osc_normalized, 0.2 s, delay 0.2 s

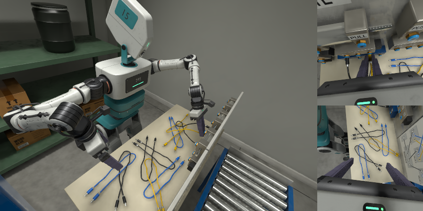R 373 -400 250, 12 38 -92, 96 -30 0, 128. L 610 59 168, 47 -2 -88, -4 -100 1, 13. Base. Camera 672 -615 764, -40 70 -59, 80 58 14

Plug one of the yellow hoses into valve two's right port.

[0.000, 0.000, 0.000, 0.000, 0.000, 0.000, -1.00, -0.019, 0.006, -0.003, 0.000, 0.000, 0.000, 1.00, 0.000, 0.000, 0.000]
